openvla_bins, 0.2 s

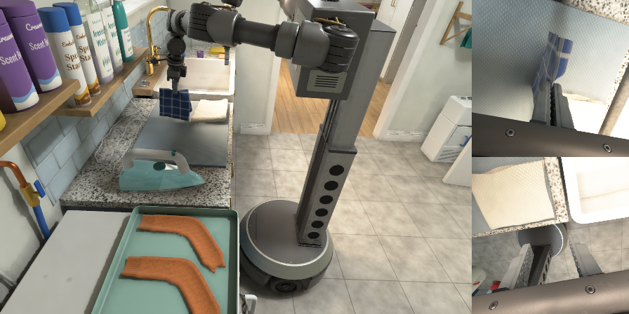R -45 -477 1370, -5 89 46, 0 -46 89, 50. L -264 -290 1191, -16 70 70, 2 -70 71, 3. Base. Camera 681, 5 -79 -61

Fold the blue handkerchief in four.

128 128 128 128 128 128 117 128 127 128 129 128 128 0 128 128 128
